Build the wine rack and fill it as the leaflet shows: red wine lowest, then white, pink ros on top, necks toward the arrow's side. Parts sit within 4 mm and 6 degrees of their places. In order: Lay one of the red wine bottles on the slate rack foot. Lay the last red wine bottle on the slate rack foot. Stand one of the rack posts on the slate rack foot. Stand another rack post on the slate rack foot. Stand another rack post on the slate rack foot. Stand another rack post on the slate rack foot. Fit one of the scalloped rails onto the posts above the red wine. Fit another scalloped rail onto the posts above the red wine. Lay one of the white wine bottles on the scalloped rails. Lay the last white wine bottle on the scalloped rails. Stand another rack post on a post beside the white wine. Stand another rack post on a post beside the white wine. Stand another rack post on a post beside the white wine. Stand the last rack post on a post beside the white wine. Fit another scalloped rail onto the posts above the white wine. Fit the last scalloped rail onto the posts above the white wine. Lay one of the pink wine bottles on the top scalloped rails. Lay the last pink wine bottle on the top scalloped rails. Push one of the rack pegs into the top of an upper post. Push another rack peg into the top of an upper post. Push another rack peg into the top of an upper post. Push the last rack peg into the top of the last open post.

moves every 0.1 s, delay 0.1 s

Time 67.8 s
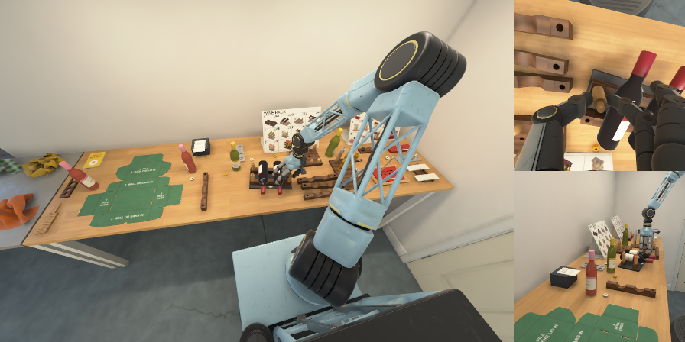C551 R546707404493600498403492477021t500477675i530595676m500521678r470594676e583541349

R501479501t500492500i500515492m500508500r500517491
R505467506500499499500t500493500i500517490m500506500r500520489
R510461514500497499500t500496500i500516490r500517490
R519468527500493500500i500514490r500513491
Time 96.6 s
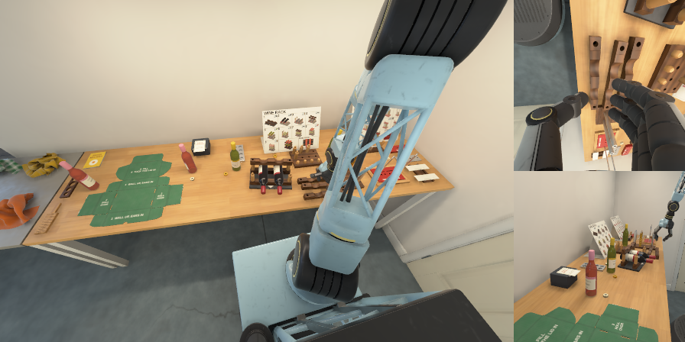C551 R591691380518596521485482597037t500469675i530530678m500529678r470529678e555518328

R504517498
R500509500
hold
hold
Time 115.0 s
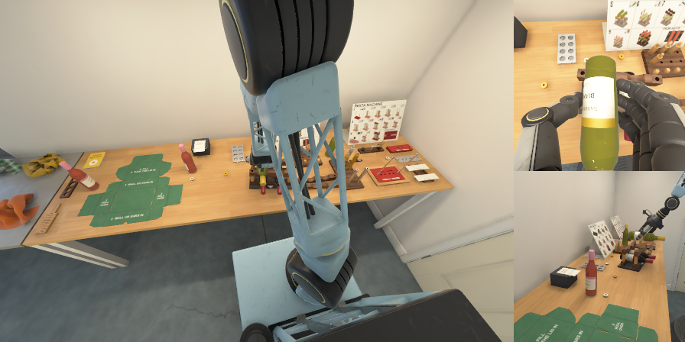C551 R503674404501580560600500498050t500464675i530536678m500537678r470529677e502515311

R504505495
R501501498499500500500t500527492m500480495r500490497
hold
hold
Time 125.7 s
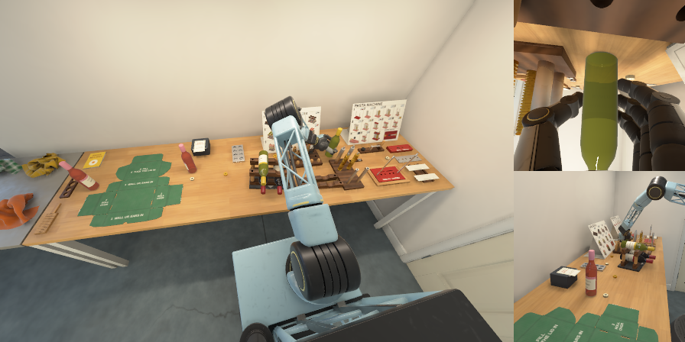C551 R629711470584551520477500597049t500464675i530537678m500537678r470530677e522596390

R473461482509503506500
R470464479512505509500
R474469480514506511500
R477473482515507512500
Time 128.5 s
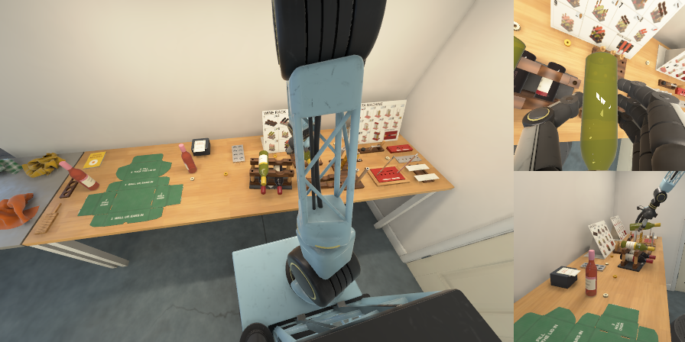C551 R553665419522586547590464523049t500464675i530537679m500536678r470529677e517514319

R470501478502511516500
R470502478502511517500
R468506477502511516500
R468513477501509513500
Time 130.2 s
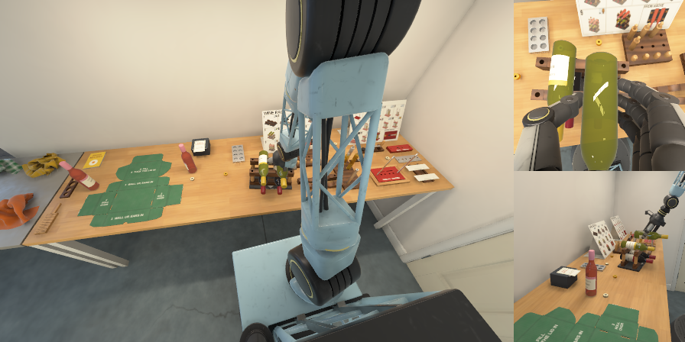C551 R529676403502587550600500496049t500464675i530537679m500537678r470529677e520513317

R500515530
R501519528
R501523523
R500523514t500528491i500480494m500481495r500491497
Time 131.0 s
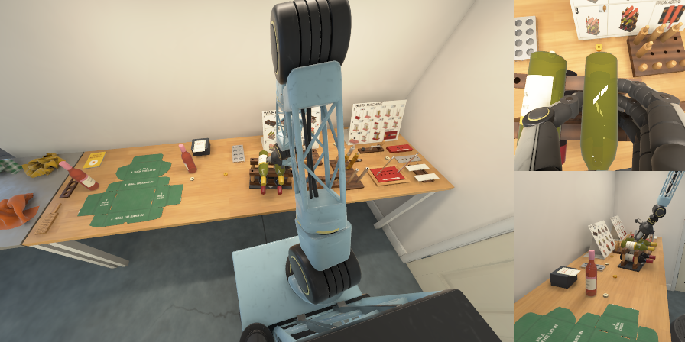C551 R529692418502587549600500496049t500464675i530537678m500537678r470529677e517526340

hold
hold
R500501500t500521494i500485497m500485497r500493498
Rt500507498i500495499m500495499r500498499
Rt500499500i500501500m500501500r500501500
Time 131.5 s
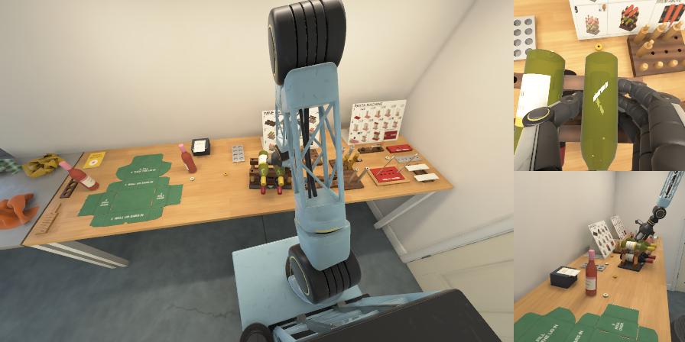C551 R529693418502587550600500496049t500464675i530537678m500537678r470529678e516527341

R500500499500500500500
Rt500499500r500501500
Rt500499500i500501500m500501500
Rt500497500i500502500m500502500r500503500
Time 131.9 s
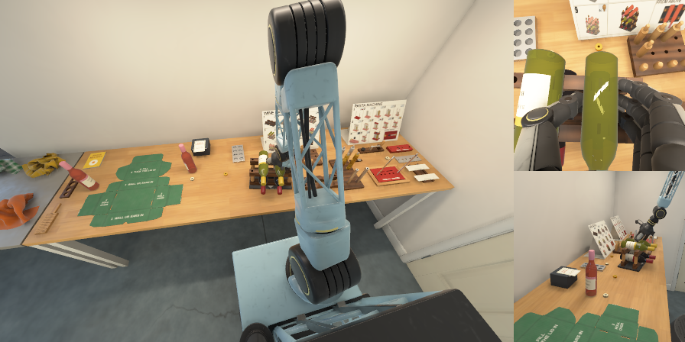C551 R529693418502586550600500496054t500462675i530539678m500539678r470531678e516527341

R499498500t500493500i500507500m500506500r500510500
R500489500t500489500i500511500m500509500r500517500
R500478500t500491500i500508500m500507500r500516500
R500468500t500495500i500503500m500503500r500508500
R500464500i500499500r500501500
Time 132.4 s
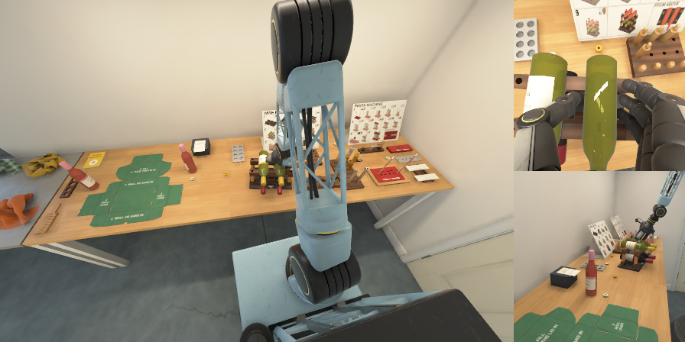C551 R529689418502587550600500496069t500453676i530548678m500546678r470545678e518524337

R500469500i500498500
R500479500
R500490500
hold
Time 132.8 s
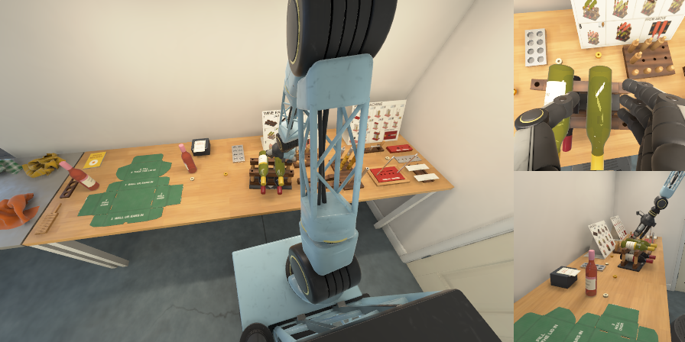C551 R529677418502587550600500496071t500452675i530547678m500547678r470547678e522517326

hold
hold
Rt500497501i500504501m500502500r500504501
Rt500486504i500517501m500513503r500518501
Rt500471504i500549496m500528503r500550496
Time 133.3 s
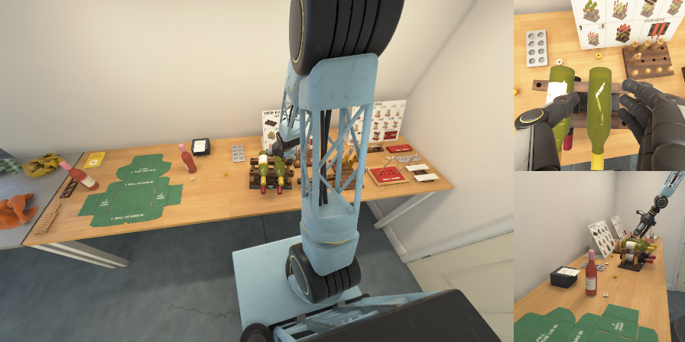C551 R529676418502587550600500496073t500451676i530549678m500547678r470548679e523516325

Rt500461500i500563486m500537500r500563486
Rt500471498i500552483m500531497r500552483
Ri500531484r500530484
Rt500490497i500517488m500508498r500517488
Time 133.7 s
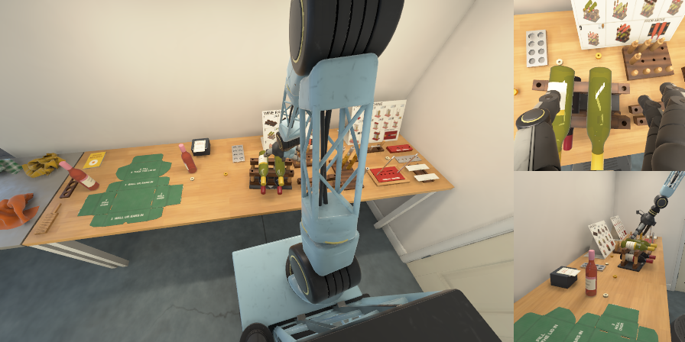C551 R529676418502587550600500496148t500415678i530612667m500586679r470613667e523516325

Rt500493498
hold
R502496503499500500500t500502499m500496500
R506491507t500508500m500492500
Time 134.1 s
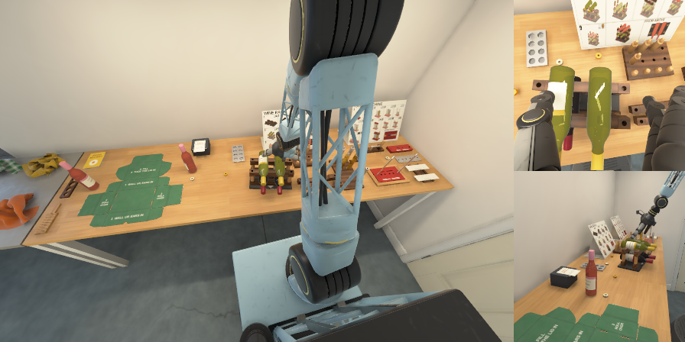C551 R529676418502587550600500496152t500407676i530623658m500590678r470624658e523516325

R510491512498500500500t500511500m500490500
R512497514496501500500t500511500m500490500
R513503517494501500500t500510500m500490500
R514505517494501500500t500508500m500489500
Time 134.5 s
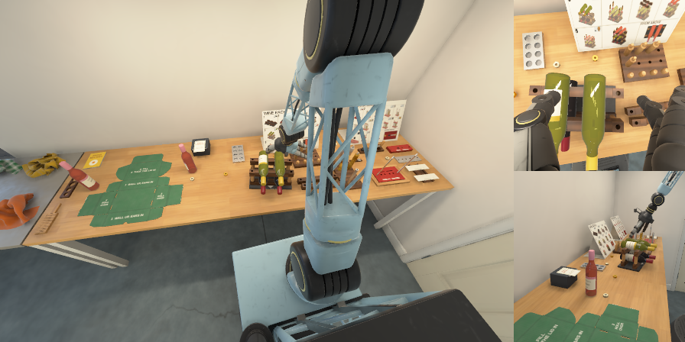C551 R533674423503589546600499495135t500420676i530623658m500578679r470624657e529516326

R515505516494501500500t500506499m500489499
R519506522492502500500t500506499m500489499e522512522
R527510533487502500500t500506500m500489500e526521534
R534514542484503500500t500507500m500489500e528529544
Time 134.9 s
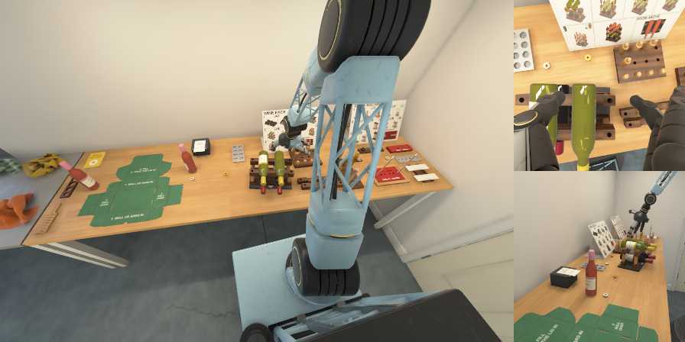C551 R540676431504593536600498493114t500427676i530623658m500565678r470624657e538520334

R537515545482503500500t500508500m500489500
R536513544483503499500t500509500m500489500
R534513542484503499500t500509500m500489500
R530515537486503499500t500509500m500488500
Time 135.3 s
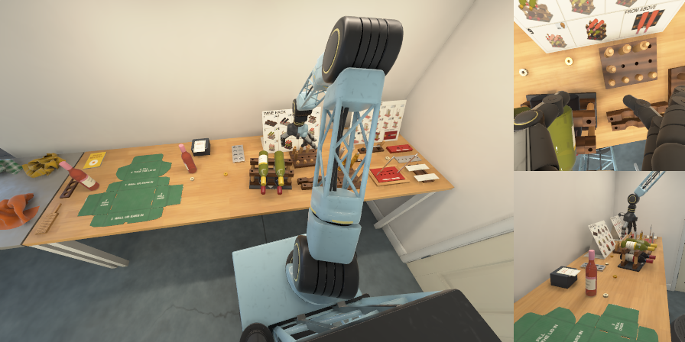C551 R555682448505599512599496490093t500436676i530623658m500552678r470624657e548533352

R525521529490502499500t500509500m500488500
R517524519495501499500t500509500m500488500
R508523508t500509500m500488500
R503516502t500509500m500489500
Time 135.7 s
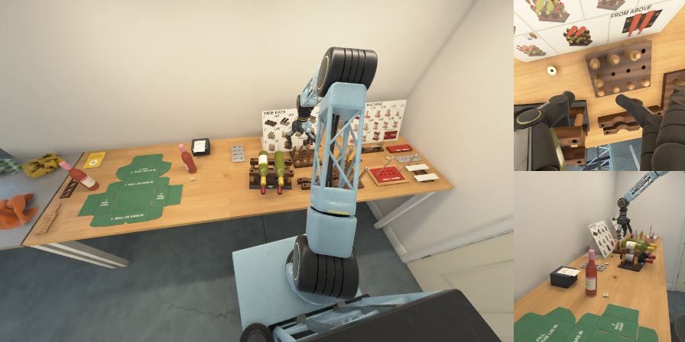C551 R564691458506600498599494488070t500445676i530623658m500538678r470624657e553550367

Rt500510500m500495500
R500502499t500511500m500496500
Rt500512500
Rt500512500
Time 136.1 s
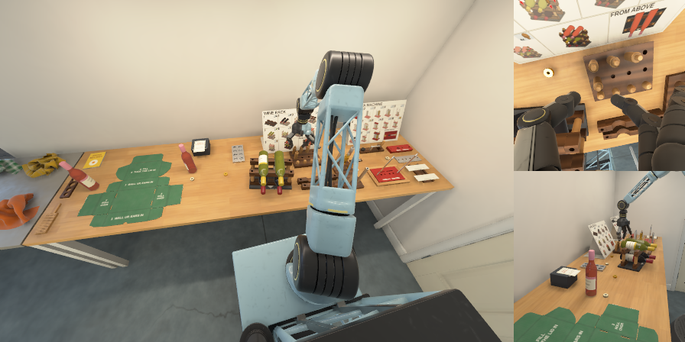C551 R564694459506600499599494488051t500456676i530623658m500530678r470624657e553552369

Rt500508500
Rt500505499i500500499m500490498r500498501
Rt500501499i500502498m500500501r500500499
Rt500504500i500502498m500501501r500501499
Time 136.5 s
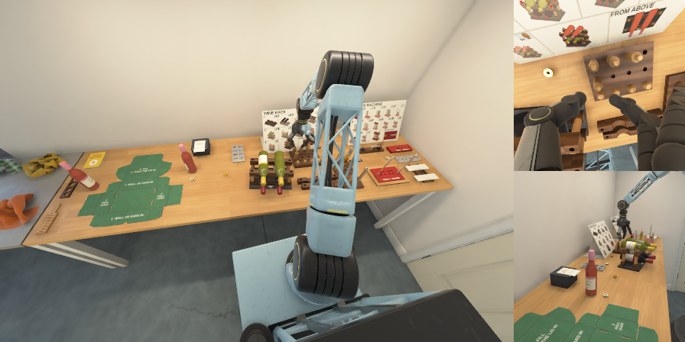C551 R564694459506600499599494488037t500465676i530622660m500525677r470623658e553552369

Rt500506499i500503497m500497499r500501500
Rt500500501i500503497m500502500r500501500
Rt500502500
R500503500t500502501i500504496m500501501
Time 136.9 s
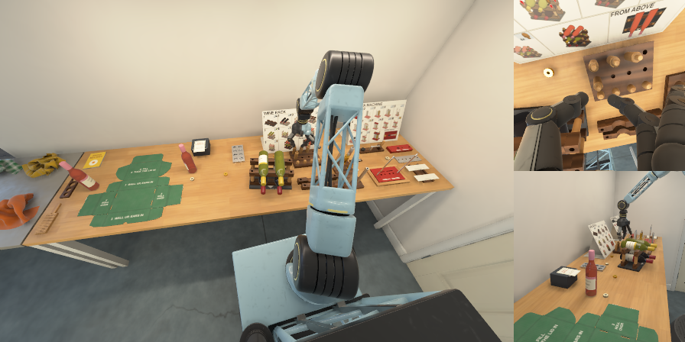C551 R564694459506600499599494488034t500468676i530620661m500526677r470625657e553552369

R500512500t500502500m500498500
R500522500499501500500t500506498i500502498m500490497r500498502
R500529499t500502500i500505496m500499500r500500499e505517511
R500531499e506518511
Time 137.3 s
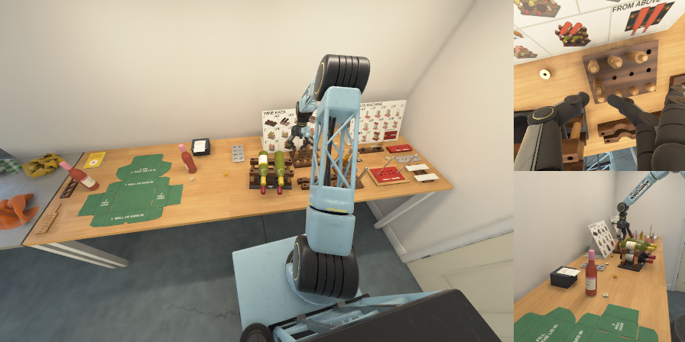C551 R564700459506600498599494487028t500471675i530619662m500522677r470624658e553555371

R501528499i500505496e504515509
R501523500i500504496r500505496e501513508
R501517500i500502498r500505496e501509506
R501511499m500501500e501506504
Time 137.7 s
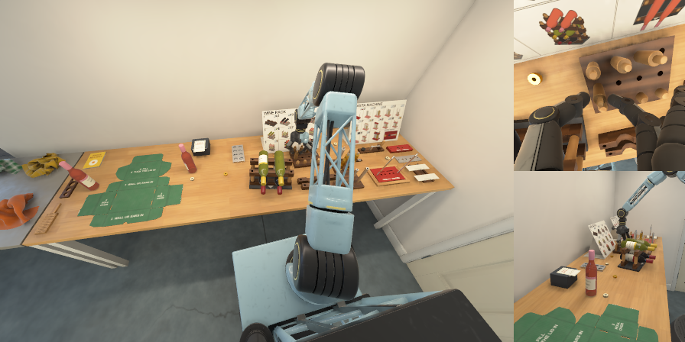C551 R564711458506600498599494487030t500471676i530624658m500525678r470621660e555561375

R501505500e500502501
hold
hold
hold
Rt500503500m500497500
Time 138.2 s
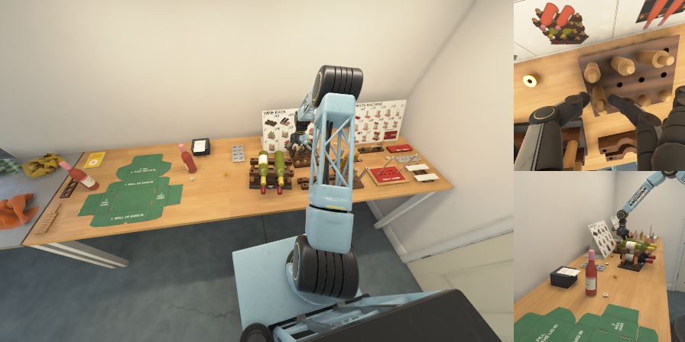C551 R565713458506600499599494487031t500471676i530625657m500526678r470625657e555563377

Rt500505500m500495500
Rt500505500
Rt500505500m500495500
Rt500505500m500495500
Rt500508497i500498502m500488496r500498502
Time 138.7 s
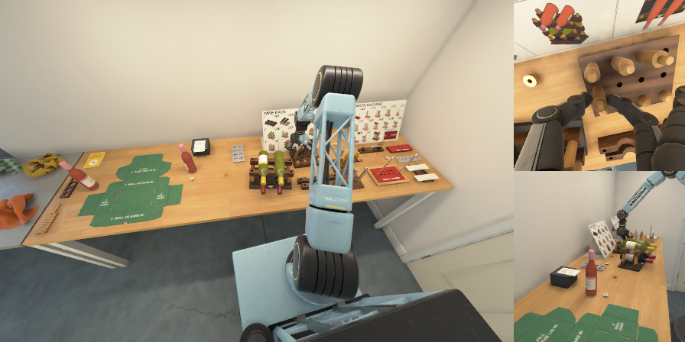C551 R565713458506600499599494487021t500476676i530625657m500521678r470625657e555563377

Rt500516493i500493506m500475489r500495505
Rt500520491m500469485r500493506
Rt500517493i500492506m500473488r500492507
Ri500492506m500473488r500492506
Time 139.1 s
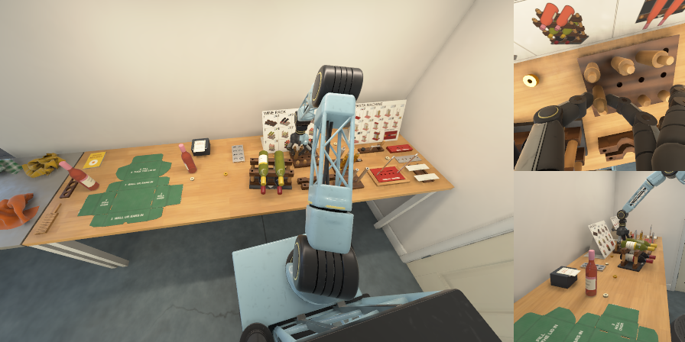C551 R565713458506600499599494487017t500479675i530619662m500519678r470620661e555563377

Ri500492506r500492506
Ri500492505r500492506
Rt500516494i500492505m500474489r500492505
R500496500i500492505r500493504
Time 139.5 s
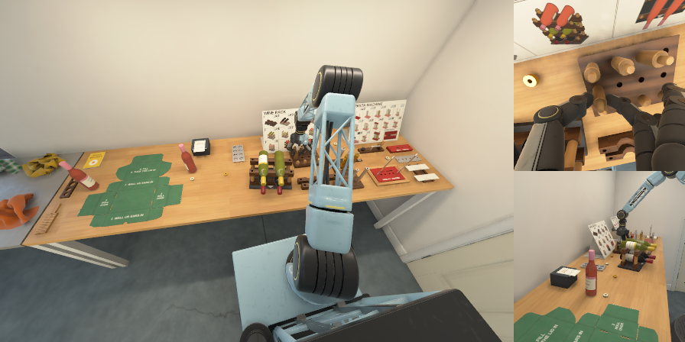C551 R565713458506600499599494487017t500479675i530609669m500519678r470611668e555563377

R500487500i500492505r500497502
R498475498i500492504r500495503
R492464494
R485456489500501500500r500497501
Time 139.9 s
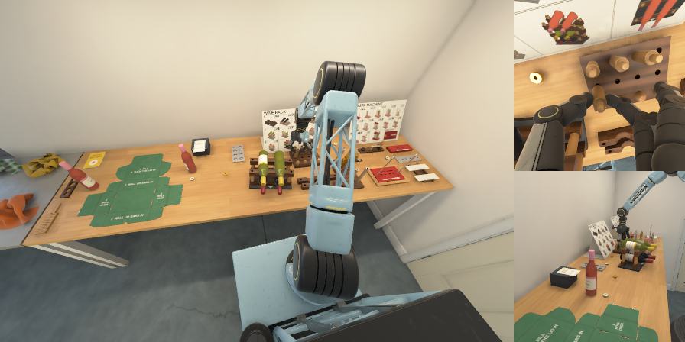C551 R564706458506600499599494487017t500479675i530599674m500519678r470604672e554560375

R478452485i500496502m500475489r500499501
R474451482500502500500t500515494r500498501
R472451481500502500500
R471451480499502500500r500501499e486467470
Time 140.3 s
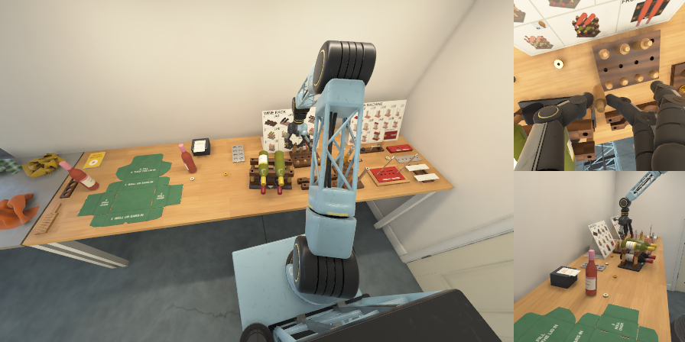C551 R555687452506600500599494485017t500479675i530595676m500519678r470601674e548546365

R471451480499503500500t500516494m500474489r500500499e488470469
R470453480499503500500r500499500
R469455479499503500500
R466457476499502500500r500495502
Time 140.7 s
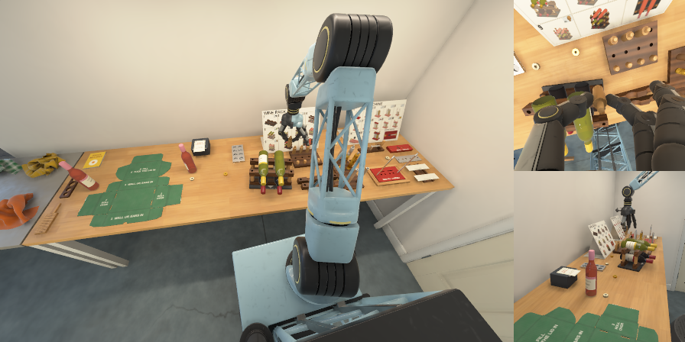C551 R543667443507600499598493481017t500479675i530595677m500519678r470600674e542532351

R463462474499502500500
R459468472499502500500
R455477469499503500500
R453487468
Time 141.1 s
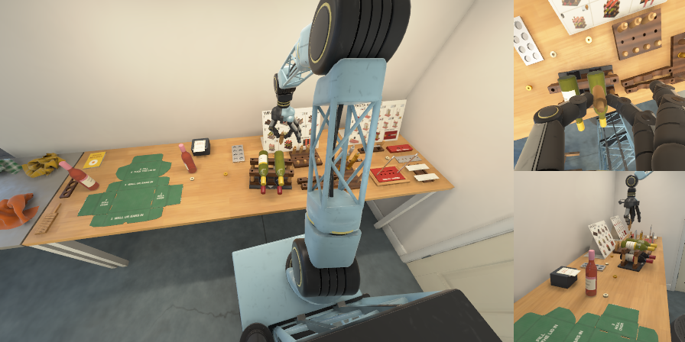C551 R528652432507600499597493478017t500479675i530595677m500519678r470596676e535522338

R452497467499502499500e486489481
R453506467499502499500
R453513468499503500500
R454519468
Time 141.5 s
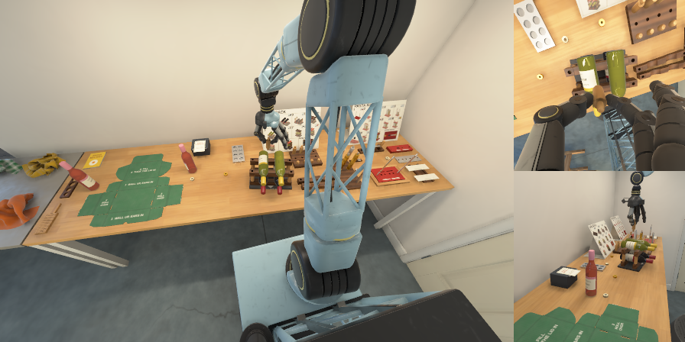C551 R508652419508600498596492475017t500479675i530595677m500519678r470596676e529517329

R457526470500502500500
R463532474500502500500
R473536481
R484535489
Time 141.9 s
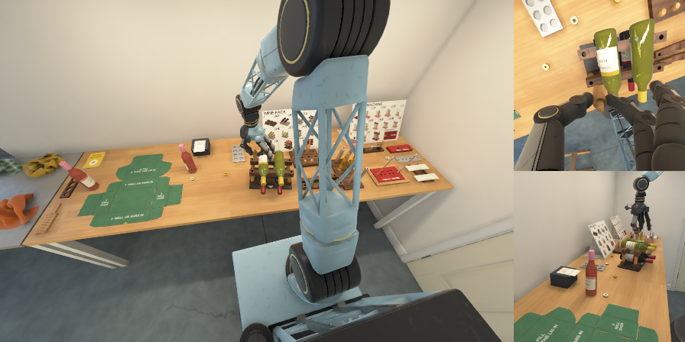C551 R491663407508600498596492472017t500479675i530595677m500519678r470596676e521518328

R494528495
R499518499
hold
R500502500
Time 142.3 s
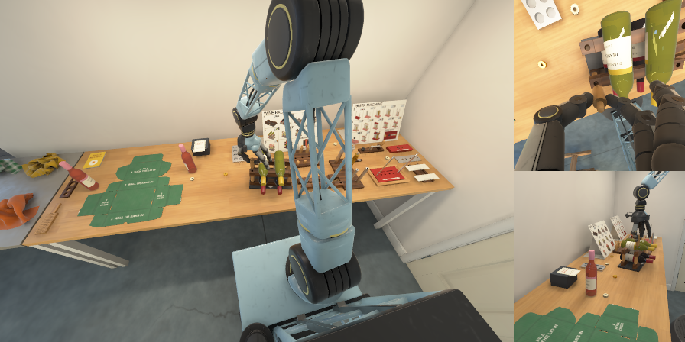C551 R489674405508600498596492472017t500479675i530595677m500519678r470596676e517522333

hold
hold
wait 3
R499506500
R498513500
